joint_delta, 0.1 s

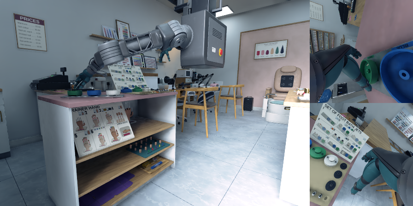R joints 64 60 -32 110 64 -97 34, 542 -333 1101, 0 0 -100, 100 0 0, 96, tips 15 -12 123, 21 106 124, 4 106 125, -13 107 122. L joints 53 57 -57 88 26 -63 13, 661 470 862, 10 61 -78, -98 18 1, 96, tips 15 12 123, 24 -105 124, 6 -106 125, -10 -40 66. Torso joints 269. Base. Camera -437 950 916, 65 -75 -15, -76 -65 0

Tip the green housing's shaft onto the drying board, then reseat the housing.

R499501500501500501500500 L497505483482498529509500t500499500i500500500m500500500r500500500 T501 B500500500
